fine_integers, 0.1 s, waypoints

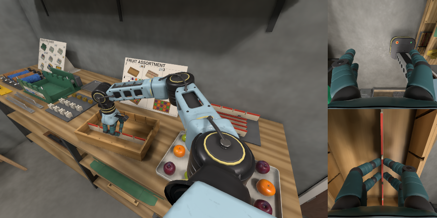R 518 -383 50, 0 -1 -100, -14 99 -1, 1, tips 19 -8 130, 19 9 131, -19 9 131, -19 -8 131. L 321 385 297, 0 0 -100, 0 -100 0, 112, tips 19 66 131, 19 -66 131, -19 -66 131, -19 66 131. Base. Head -62 38. Camera 92 -76 556, 37 -70 -61, -89 -46 0
51812,-38274,5026,2203,-31328,138,81,1856,-843,13033,1857,858,13073,-1857,858,13070,-1857,-847,13056,32062,38466,29659,31394,-4,-21,11170,1858,6609,13105,1857,-6605,13106,-1857,-6605,13106,-1857,6612,13102,0,0,0,-10886,6597

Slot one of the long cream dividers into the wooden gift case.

51832,-38254,4955,2215,-31400,80,663,1856,-1145,13031,1857,1145,13059,-1857,1145,13056,-1857,-1152,13045,32071,38408,29675,31393,1,-6,11170,1858,6609,13105,1857,-6605,13106,-1857,-6605,13106,-1857,6612,13102,5,-19,8,-10863,6600
